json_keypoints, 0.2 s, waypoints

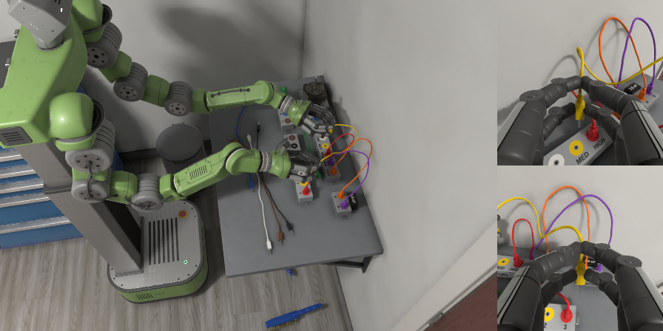R 678 -212 185, 93 -3 -35, 4 -98 19, 0, tips 18 -4 147, 18 7 147, -18 11 145, -18 -11 145. L 774 -41 145, 78 -59 -22, -60 -80 -1, 0, tips 18 6 147, 18 -5 147, -18 -11 146, -18 11 146. Base. Camera 440 -899 1246, 3 56 -82, 99 -14 -6
{"right": {"points": [566.2, -208.0, 227.1, 678.0, -202.3, 182.8, 678.8, -221.9, 186.6], "thumb": [18.1, -3.8, 146.8], "index": [18.4, 6.6, 147.3], "middle": [-18.4, 11.1, 144.7], "ring": [-18.4, -10.9, 144.6]}, "left": {"points": [680.9, 29.3, 172.0, 768.3, -49.0, 145.0, 780.4, -33.0, 145.1], "thumb": [18.2, 5.6, 147.5], "index": [18.4, -5.5, 147.2], "middle": [-18.4, -10.9, 146.0], "ring": [-18.4, 11.0, 145.7]}, "base": [0.0, 0.0, 0.000]}

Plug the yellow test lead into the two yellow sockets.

{"right": {"points": [575.4, -213.0, 223.1, 691.7, -221.2, 193.0, 689.0, -241.0, 194.8], "thumb": [18.5, 21.2, 131.4], "index": [18.4, -28.8, 123.8], "middle": [-18.4, -17.9, 128.0], "ring": [-18.4, 17.8, 128.3]}, "left": {"points": [685.0, 30.4, 132.0, 773.7, -46.9, 106.3, 785.5, -30.8, 106.5], "thumb": [18.4, -19.8, 131.9], "index": [18.4, 29.1, 123.9], "middle": [-18.4, 20.7, 127.3], "ring": [-18.4, -20.4, 127.2]}, "base": [0.5, -0.5, 0.000]}
